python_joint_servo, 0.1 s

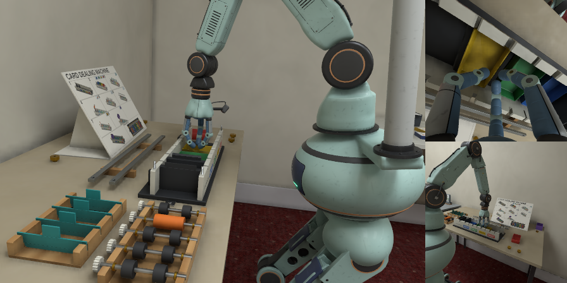R joints 15 28 124 7 19 -111, 364 -101 66, 1 0 -100, 0 100 0, 16, tips 0 -21 147, 11 7 146, -12 7 147. Torso joints 267. Base. Camera 215 891 368, 10 -96 -28, -99 -12 7
arm.servo_j([0.253, 0.493, 2.168, 0.115, 0.335, -1.935])
arm.gripper.move(0.016)
arm.move_thumb(0.000, -0.021, 0.147)
arm.move_index(0.011, 0.007, 0.146)
arm.move_middle(-0.012, 0.007, 0.147)
torso.move(0.267)
base.move(0.000, 0.000, 0.000)

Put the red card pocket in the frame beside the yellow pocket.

arm.servo_j([0.272, 0.407, 2.165, 0.098, 0.426, -1.934])
arm.move_thumb(0.000, -0.022, 0.146)
